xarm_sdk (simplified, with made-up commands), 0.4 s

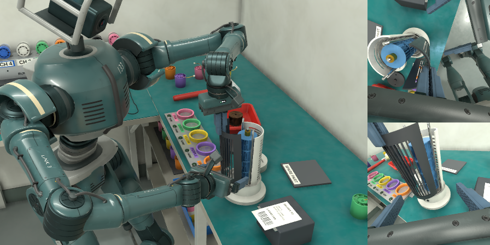R 435 125 149, 0 93 -36, 100 0 0, 110. L 381 180 251, 3 6 -100, -62 -78 -6, 4. Base. Camera 867 -685 871, -50 70 -52, 82 57 -2
right.set_servo_cartesian([434.5, 124.7, 148.6, 179.5, -69.2, 90.7])
right.set_gripper_position(850)
left.set_servo_cartesian([381.1, 180.0, 250.6, -176.3, 0.5, -38.2])
left.set_gripper_position(28)
base.move(0.0, 0.0, 0.0)

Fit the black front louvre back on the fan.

right.set_servo_cartesian([434.7, 124.7, 148.3, 179.5, -69.2, 90.7])
left.set_servo_cartesian([389.3, 189.6, 244.9, -172.3, 0.1, -38.2])
left.set_gripper_position(29)
